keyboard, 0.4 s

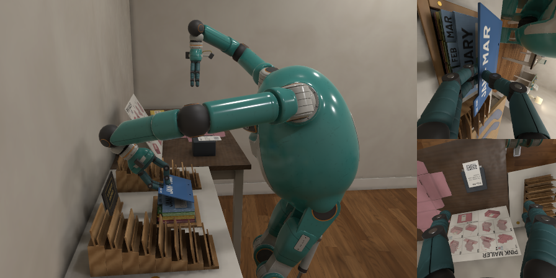R -57 209 1658, -1 100 0, -3 0 -100, 126, tips 0 -75 146, 12 74 147, -12 74 147. L -131 465 1083, 72 69 9, 69 -72 8, 0, tips 0 -1 142, 12 -13 149, -12 -13 149. Base. Camera 576, 0 28 96, 100 -1 0

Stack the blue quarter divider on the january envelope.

L> f13 s1
